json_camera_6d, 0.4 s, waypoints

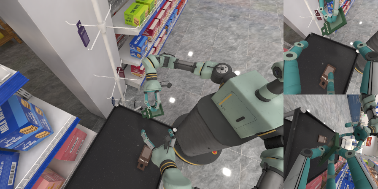R 66 75 666, 9 100 2, -52 6 -85, 5, tips 0 -16 147, 6 5 145, -6 5 146. L 67 206 595, -16 -32 93, 89 -46 -1, 130, tips 0 73 146, 63 -37 147, -63 -36 146. Camera 1678, -1 -50 -87
{"right": {"position": [0.066, 0.075, 0.666], "rotation": [0.847, -0.069, -0.527, -0.523, 0.062, -0.850], "gripper": 0.005, "thumb": [0.000, -0.016, 0.147], "index": [0.006, 0.005, 0.145], "middle": [-0.006, 0.005, 0.146]}, "left": {"position": [0.067, 0.206, 0.595], "rotation": [-0.432, -0.827, -0.360, 0.888, -0.460, -0.008], "gripper": 0.130, "thumb": [0.000, 0.073, 0.146], "index": [0.063, -0.037, 0.147], "middle": [-0.063, -0.036, 0.146]}}

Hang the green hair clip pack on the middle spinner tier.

{"right": {"position": [-0.006, 0.052, 0.721], "rotation": [0.982, 0.113, -0.150, -0.178, 0.313, -0.933], "gripper": 0.000, "thumb": [0.000, -0.004, 0.141], "index": [-0.005, -0.002, 0.138], "middle": [0.006, -0.004, 0.138]}, "left": {"position": [0.038, 0.269, 0.639], "rotation": [-0.503, -0.851, -0.150, 0.742, -0.514, 0.431], "gripper": 0.131, "thumb": [0.000, 0.074, 0.146], "index": [0.063, -0.037, 0.147], "middle": [-0.063, -0.036, 0.147]}}
